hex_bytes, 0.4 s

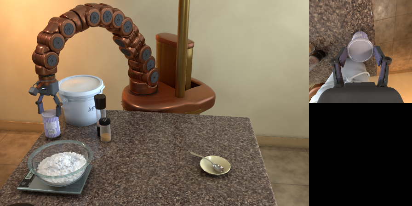R -420 657 1194, -3 99 -10, -97 -1 25, 67. Camera 770, 0 46 89, 100 -1 0

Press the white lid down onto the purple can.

7EF7FC85F800800800504
